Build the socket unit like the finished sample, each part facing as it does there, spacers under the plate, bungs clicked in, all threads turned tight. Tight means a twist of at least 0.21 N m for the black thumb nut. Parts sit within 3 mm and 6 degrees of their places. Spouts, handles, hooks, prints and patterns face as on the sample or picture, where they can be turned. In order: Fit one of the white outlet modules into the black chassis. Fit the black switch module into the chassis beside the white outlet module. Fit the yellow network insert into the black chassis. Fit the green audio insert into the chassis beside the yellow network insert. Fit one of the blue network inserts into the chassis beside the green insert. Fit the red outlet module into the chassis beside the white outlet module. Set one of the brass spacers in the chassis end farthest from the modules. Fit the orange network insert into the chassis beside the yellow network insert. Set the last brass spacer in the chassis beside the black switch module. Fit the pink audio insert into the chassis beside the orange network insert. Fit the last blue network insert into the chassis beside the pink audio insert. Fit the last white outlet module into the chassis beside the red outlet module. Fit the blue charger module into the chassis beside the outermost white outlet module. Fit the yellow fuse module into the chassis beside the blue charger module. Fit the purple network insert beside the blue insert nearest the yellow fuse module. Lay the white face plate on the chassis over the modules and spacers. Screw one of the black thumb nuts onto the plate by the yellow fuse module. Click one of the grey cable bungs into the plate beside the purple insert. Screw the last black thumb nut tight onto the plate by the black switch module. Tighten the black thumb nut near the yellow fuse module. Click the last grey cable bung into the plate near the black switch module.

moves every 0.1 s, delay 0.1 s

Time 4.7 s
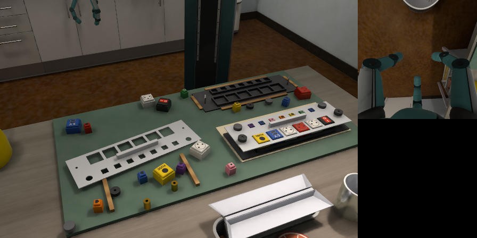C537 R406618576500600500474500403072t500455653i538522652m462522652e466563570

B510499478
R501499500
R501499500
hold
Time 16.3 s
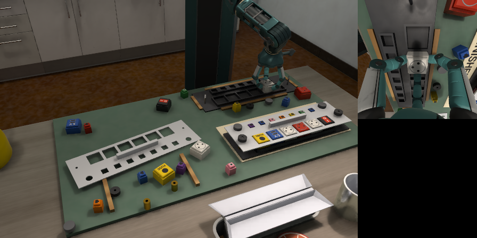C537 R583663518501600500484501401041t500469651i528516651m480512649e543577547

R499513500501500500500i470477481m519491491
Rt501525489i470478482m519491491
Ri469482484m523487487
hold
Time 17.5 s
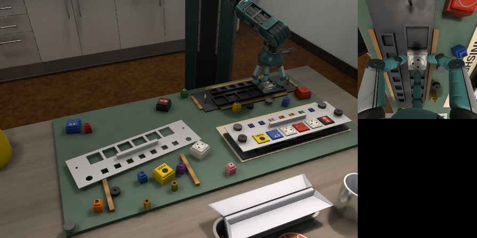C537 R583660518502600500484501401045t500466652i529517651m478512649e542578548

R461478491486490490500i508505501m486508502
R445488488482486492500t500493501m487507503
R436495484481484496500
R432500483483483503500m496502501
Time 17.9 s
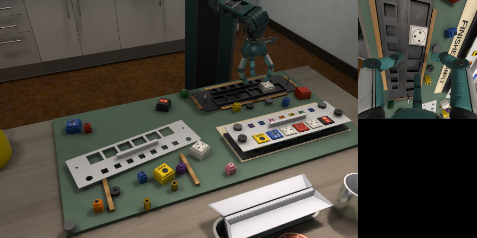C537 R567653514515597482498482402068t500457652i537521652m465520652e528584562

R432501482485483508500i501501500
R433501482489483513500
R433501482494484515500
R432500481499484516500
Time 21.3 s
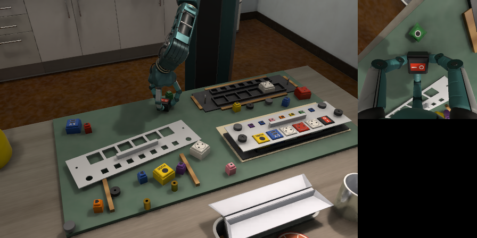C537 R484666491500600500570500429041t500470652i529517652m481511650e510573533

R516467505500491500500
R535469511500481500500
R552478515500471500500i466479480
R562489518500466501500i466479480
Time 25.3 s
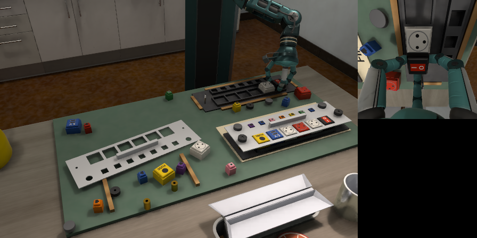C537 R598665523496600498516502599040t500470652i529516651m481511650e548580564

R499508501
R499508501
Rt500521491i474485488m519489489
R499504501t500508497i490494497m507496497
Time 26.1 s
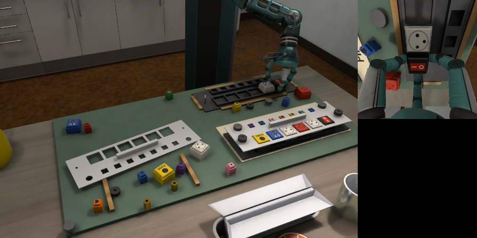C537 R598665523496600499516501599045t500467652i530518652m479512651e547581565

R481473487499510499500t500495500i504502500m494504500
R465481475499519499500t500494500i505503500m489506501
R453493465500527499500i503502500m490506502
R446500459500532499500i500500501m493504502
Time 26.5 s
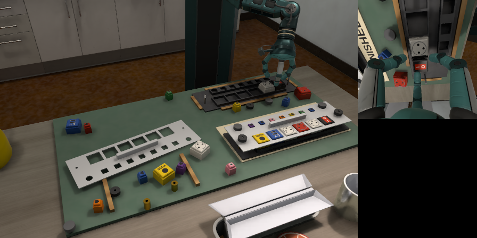C537 R590656518497600499530502596054t500463652i534519652m474515650e541582565

R445500458500532499500m496502501
R445500458499532499500
R445500459499532499500
R450502463499529500500
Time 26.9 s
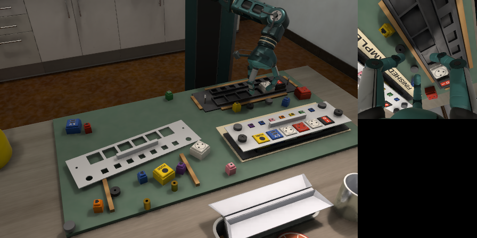C537 R568656501499600500568500573061t500461652i534520653m467519652e536583560

R457503468500525500500
R473508478500516500500
R487511489500508501500
R496509497
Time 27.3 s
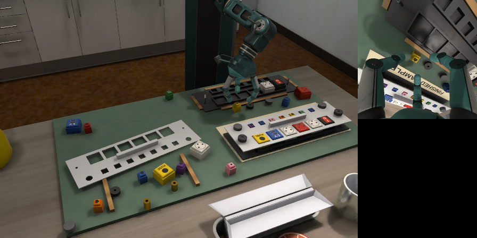C537 R551658488501600501589499546061t500461652i534519653m466519652e535581551

hold
R500500501499500500500
hold
R500500500
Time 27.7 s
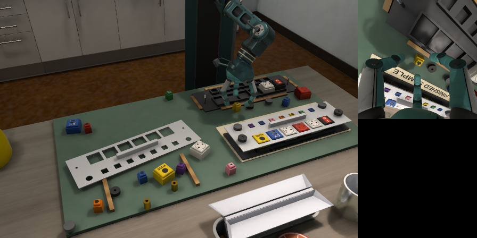C537 R550660488500600500590500544061t500461652i534519653m466519652e535580550

hold
hold
R501507500t500505500i494497499m504498500
R501514500t500510500i490494499m509495500
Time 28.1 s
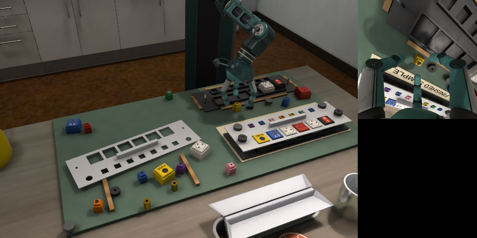C537 R550660488500600500590500544061t500461652i534519653m466519652e535580550

R500514500500501500500t500511500i489494499m510494500
R500510499t500503499i496498499m504498499
R500507500t500515495i481489492m519489492
R500505500t500503501i498499501m503498501
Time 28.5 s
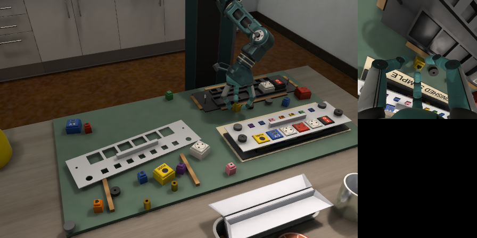C537 R550665488500600500590500543040t500471652i524514652m475515652e537579547

Rt500510497i488493495m512493495
R500501500t500517492i477487486m523487486
Rt500496501i505503502m495503502
Rt500490505i508505504m493504504
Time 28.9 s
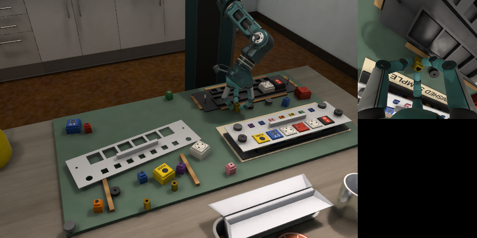C537 R550666488500600500590500543018t500485647i516509649m483510649e537579547

Rt500487505i509505504m492505504
Rt500500502i503502502m497502502
Rt500510500
Rt500512500i498499499m501499499
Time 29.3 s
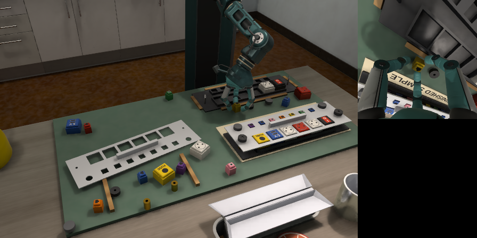C537 R550666488500600500590500543038t500474653i524514653m476514653e537579547

Rt500504498i491495497m509495497
Rt500501500i498499499m502499499
Rt500503500i495497500m506497500
Rt500503501i493496501m508496501
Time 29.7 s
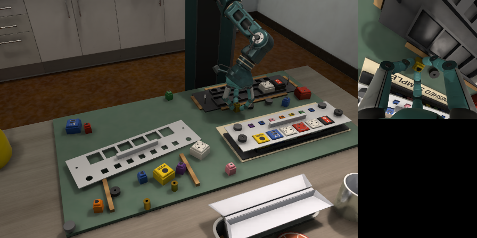C537 R550666488500600500590500543024t500483652i519511652m481511652e537579547

Rt500503499i496498499m504498499
Rt500512493i484491491m516491491
Rt500521486i473485480m526485480
Rt500523485i470483477m530483477
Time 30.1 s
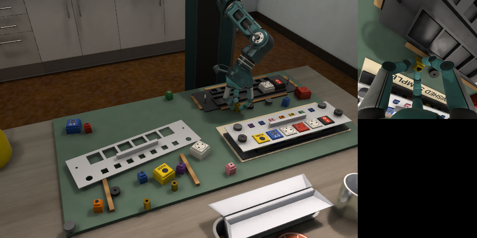C537 R550666488500600500590500543018t500487651i517510652m483510652e537579547

R500496500t500521487i471483478m529483478
R500489500
R501482503500505500500
R503479509499517499500
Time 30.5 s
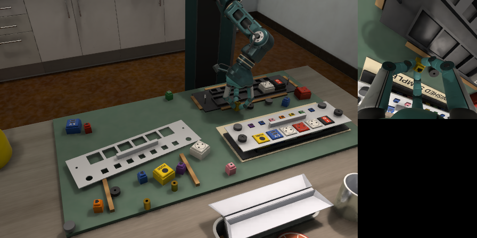C537 R550665488500600500590500543016t500488650i516509651m484509651e536579548

R506482514498529498500
R508490517497536498500
R509497518497538497500
R509500519497539496500
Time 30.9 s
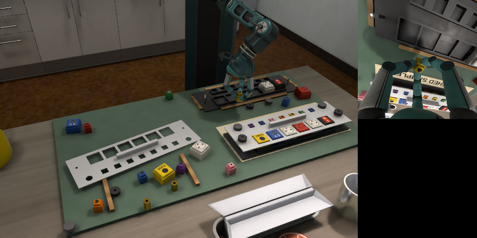C537 R552658492502600496600499510016t500488650i516509651m484509651e536580550

R508500519496539494500
R508500519495539493500
R508500519495538491500
R507500518495538489500
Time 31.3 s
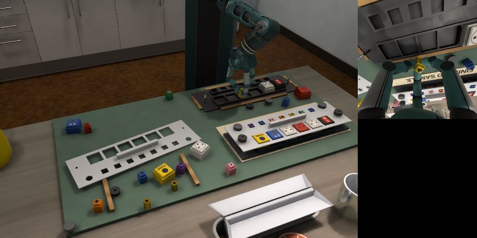C537 R556658500505599488590490457016t500488650i516509651m484509651e535581553

R507500518496538488500
R508500518500538489500t500519488
R508500518504538491500
R509500517507538493500
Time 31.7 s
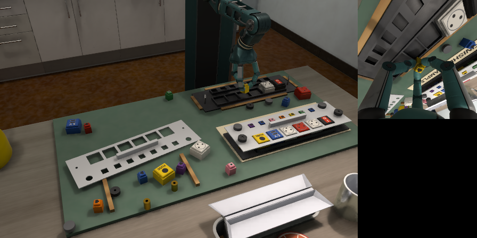C537 R559658507511597479552476418016t500488650i516509651m484509651e530584561

R509501517509537495500
R509500516511538497500
R509500517511538498500
R509500517510538500500
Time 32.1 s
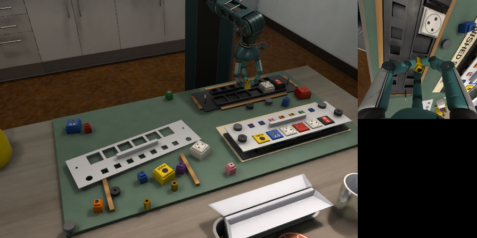C537 R563658515508599485501485401016t500488650i516509651m484509651e528584562

R508500518509538501500
R508500518508539501500
R508500518506539501500
R509500518504539501500
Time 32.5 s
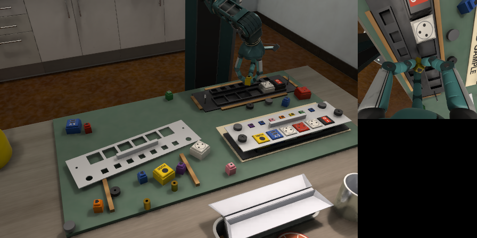C537 R567658522502600495449497414016t500488650i516509651m484509651e526585566

R509500518502538501500
R507501517501535501500t500519489m529484478
R505503513501527501500
R503508507501515500500
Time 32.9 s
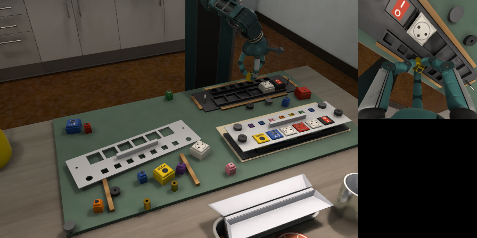C537 R570658529499600499413498451016t500488650i516509651m484509651e521586575

R501511502500506500500i470484477m529484478
hold
hold
hold
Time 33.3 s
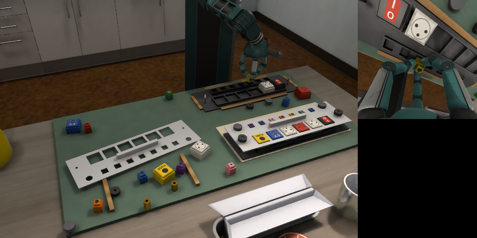C537 R571661531498600500407498464016t500488650i516509651m484509651e520586577

hold
hold
hold
R501503500499500502500
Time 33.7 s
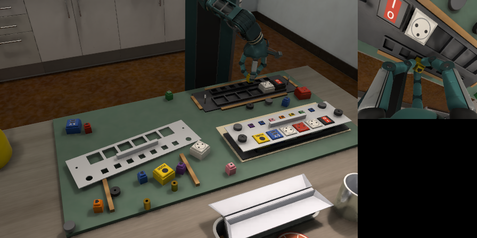C537 R571661531498600500407498464016t500488650i516509651m484509651e520586577

R502505501498501503500
R501508501499501503500
R500509500
R500511500t500518490i470484477m530484478
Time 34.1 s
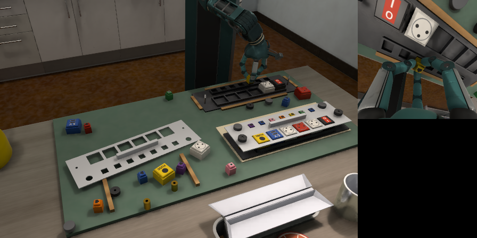C537 R571663531495600498406495465016t500488650i516509651m484509651e520586577

R499513501
R499511501
Rt500520488i472484480m528484480
hold
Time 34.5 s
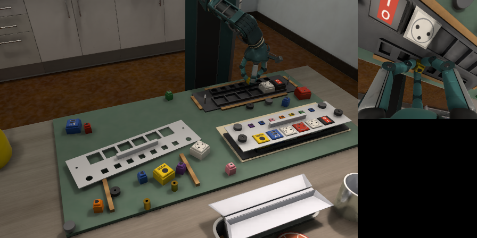C537 R572666531495600498406495465016t500489650i516509651m484509651e521585576

hold
hold
hold
hold
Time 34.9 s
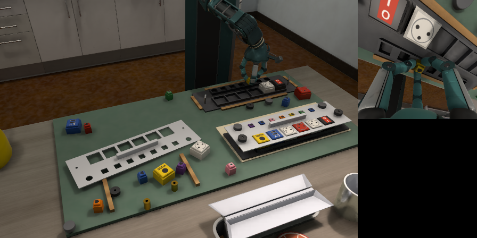C537 R572666531495600498406495465016t500489650i516509651m484509651e521586576

R498503501t500516491i478487486m522487486
R498499501t500505497i492495496m508495496
R499494501t500499500i500500501m499500500
R497487501500501500500t500499500i501500500
R489477498499505500500t500499499i501500499m499501499
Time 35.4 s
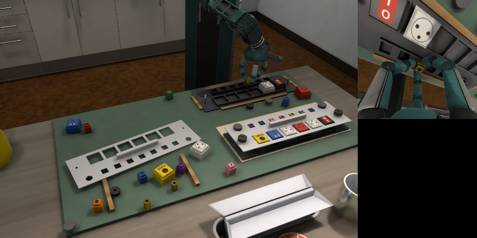C537 R571664531495600499407495465020t500487650i518510652m482510652e520586576

R476473494499511500500t500498500i501500499m499501500
R458481488499520499500t500491501i506503500m494503501
R444493482499527499500t500485502i510506501m490506501
R436500480499531499500t500486502i508504501m492505501
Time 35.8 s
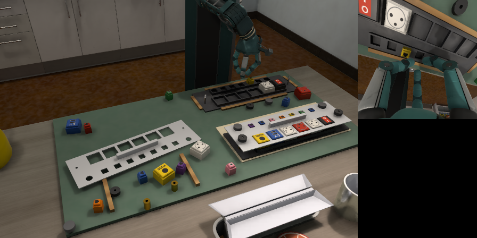C537 R559656528496600499401496484027t500481651i520512651m480512652e517585583

R435501479499531499500
R434500480499532499500
R434500480499532499500t500498500
R434501480499532500500
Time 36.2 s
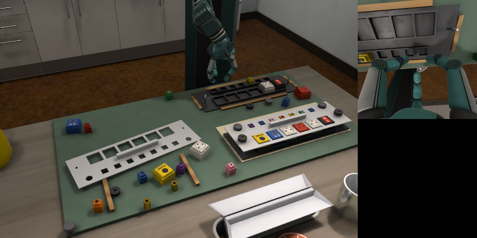C537 R533656520498600499404499528045t500470652i526515652m473516652e521584590

R434501479500531500500
R433501479500532500500
R434500479500531500500
R440501481500529500500
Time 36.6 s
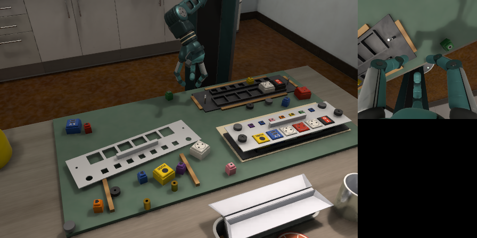C537 R506656512500600500426500567045t500469652i527515652m473516652e524585583

R449502484500524500500
R469508490500515501500
R488513495
R499511499
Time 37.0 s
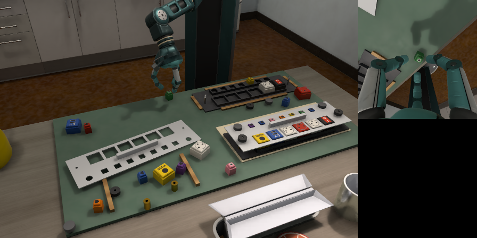C537 R489658507501600500448500585045t500469652i527515652m473516652e519586574

hold
hold
hold
hold
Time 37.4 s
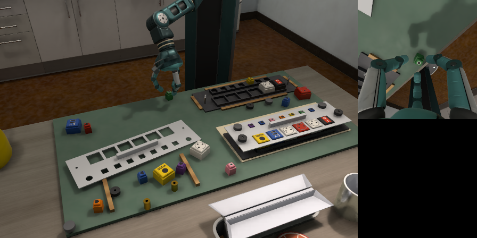C537 R489660507500600500447500585045t500469652i527515652m473516652e518586573

R500506500500498500500t500505500i496497500m504497500
R500511500500496500500t500511500i491495500m509495500
R500516500t500511500i490494500m510494500
R500516500t500512500i490494500m510494500
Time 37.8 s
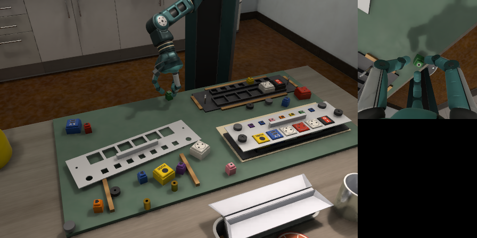C537 R489663507500600500445500583033t500476652i521512652m478513652e518585572

R500511500t500502499i497498499m503498499
Rt500509495i488493493m512493493
Rt500516491i477487485m523487485
Rt500522488i470483478m531482478
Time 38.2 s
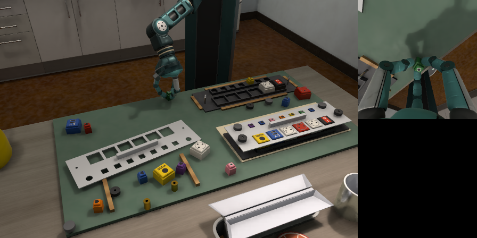C537 R489666507500600500444500583019t500486650i516509652m483510652e517585571

Rt500517490i470483478
Rm530483478
hold
Rt500515491
R500498500
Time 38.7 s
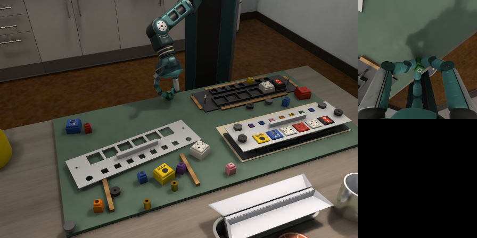C537 R489667507500600500444500583016t500489648i516509651m484509651e517585571

R501491500
R503482501500498500500
R514470505500494500500
R528465509500488500500
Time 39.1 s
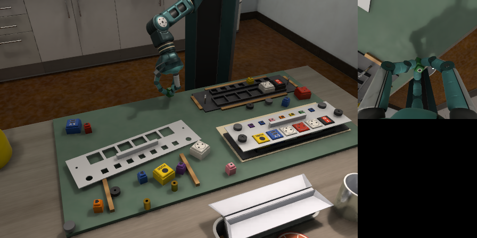C537 R490662507500600500443500582016t500489649i516509651m484509651e518585572

R546473514500481500500
R557486518500476501500i470484478m530484478
R563496520500474501500i470484478m530484478
R564499520500474501500i470484478m531484478
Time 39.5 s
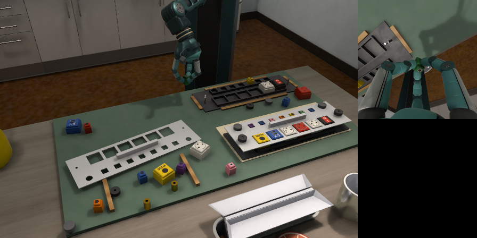C537 R509652513498600499423499563016t500489649i516509651m484509651e524585582

R564500520501473501500i470484478m531484478
R564500520501473502500i470484478m531484478
R564501519500473502500i470485478m531485478
R565501520500474501500i469485478m531485478
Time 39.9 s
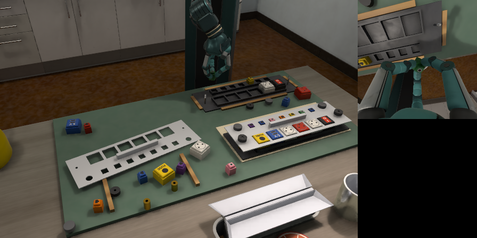C537 R535652521495600499405495531016t500489649i516509651m484509651e521584592

R564500519501474501500i469485478m531485478
R565500519501473501500i469485478m531485478
R565501519502473501500i469485478m531485478
R563503519502474500500t500514491i469485478m531485478
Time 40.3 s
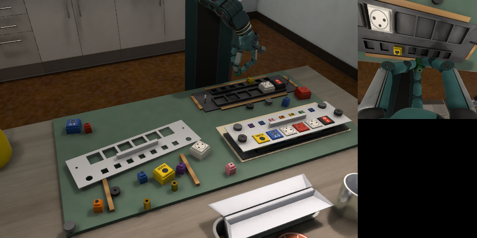C537 R560652529492600497401492494016t500489649i516509651m484509651e515585587

R553512516502478500500i469485478m531485478
R540521513502484500500i469485478m531485478
R523523507501492499500i469485478m531485478
R509519502501497499500t500514492i469485478m531485478
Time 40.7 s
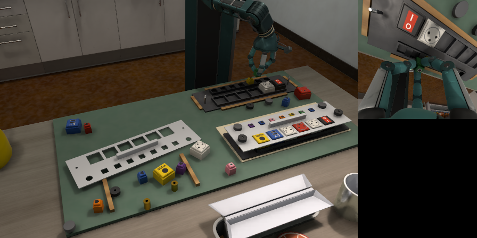C537 R580658535491600497406491467016t500489648i516509651m484509651e521586576

R501511500i469486478m531485478
Ri469486478m532486478
Ri469486478m532486478
Ri469486478m532486478
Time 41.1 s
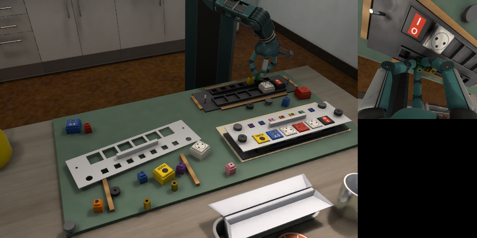C537 R581662535492600498406492466016t500489648i516509651m484509651e523586574

Ri469486478m532486478
Ri469486478m532486478
Ri469486478m532486478
Ri468486478m532486478
Ri468486478m532486478
R500501499500499500500i468486478m532486478
